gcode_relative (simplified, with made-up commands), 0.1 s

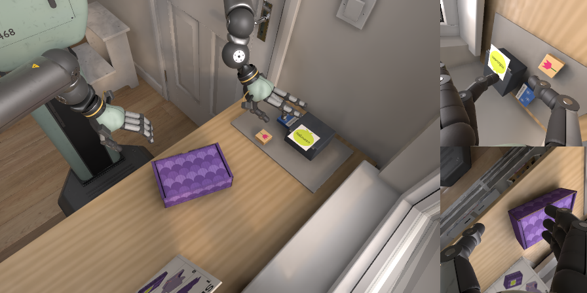R 343 65 911, 29 33 -90, 46 77 43, 93, tips 0 -56 145, 23 55 147, 0 54 147, -23 55 147. L 560 443 921, 62 22 -75, -71 -25 -66, 45, tips 0 33 145, 23 -101 131, 0 -30 147, -23 -100 132. Base. Camera 848 -104 1608, -38 41 -83, 68 73 5

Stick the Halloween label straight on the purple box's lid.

T1 G91 G1 X0.0 Y0.0 Z0.0 A0.0 B0.0 C0.0 S93.2
T2 G91 G1 X3.1 Y-0.3 Z-8.2 A1.1 B-3.2 C0.0 S36.3
T2 M100 (thumb) 0.0 4.2 1.0
T2 M100 (index) 0.0 -2.7 -1.7
T2 M100 (middle) 0.0 -7.8 1.9
T2 M100 (ring) 0.0 -3.6 -2.6
